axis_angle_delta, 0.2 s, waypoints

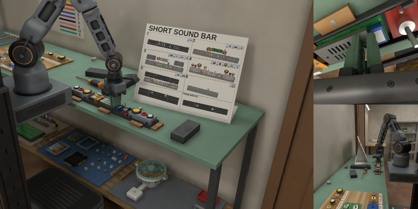R 276 -271 42, 0 0 -100, -24 -97 0, 8. Base. Camera -635 -1152 695, 72 52 -46, 60 -80 4

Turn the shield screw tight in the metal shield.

position: 0.1 -0.1 0.0; rotation: 0.00 0.00 -1.00 29.6; gripper: 0.6
base: 0.0 0.0 0.0
